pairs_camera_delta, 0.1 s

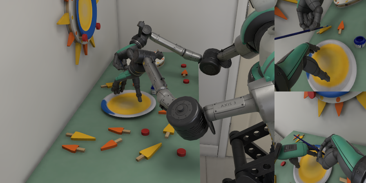R -56 -87 1211, 7 92 -40, -100 7 0, 0, tips 18 38 106, 19 54 108, 7 45 63, -10 43 56, -22 42 51. L -31 13 1178, 3 89 46, 70 31 -64, 96, tips 15 12 123, 21 -106 124, 4 -106 125, -13 -107 122, -28 -104 102. Base. Camera 603, -3 -89 -46

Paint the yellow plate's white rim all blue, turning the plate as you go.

R: position x=+27 y=-14 z=+4 rotation rx=-9.7 ry=-2.7 rz=-3.0 thumb thumb_x=+4 thumb_y=+23 thumb_z=-16 index index_x=+6 index_y=-23 index_z=-21 middle middle_x=+0 middle_y=+0 middle_z=+0 ring ring_x=+0 ring_y=+0 ring_z=+0 little little_x=+0 little_y=+0 little_z=+0 | L: position x=+0 y=+0 z=+0 rotation rx=+0.2 ry=-0.1 rz=+0.0 | base forward=+0 left=+0 turn_left=+0.0
